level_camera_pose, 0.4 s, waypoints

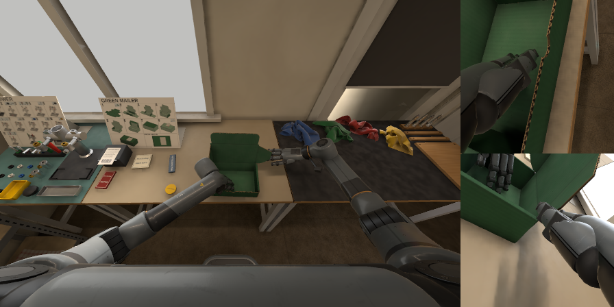R 264 667 444, -17 98 7, -94 -18 30, 29, tips 58 103 74, 33 143 96, 6 153 101, -22 144 97. L -67 712 311, -29 92 -28, -66 -40 -64, 28, tips 58 -103 74, 33 -143 96, 6 -153 101, -22 -144 97. Base. Head 0 52. Camera 1548, 0 79 62, 100 0 0
R566667361483598507406482530029t500500500i500500500m500500500r500500500 L483678328471592472434460436028t500500500i500500500m500500500r500500500 B500500500 E500500

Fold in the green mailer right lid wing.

R560666349483598507407482531027i500499500r500499500 L483679328469590470435457437028i500499500m500501501r500500499
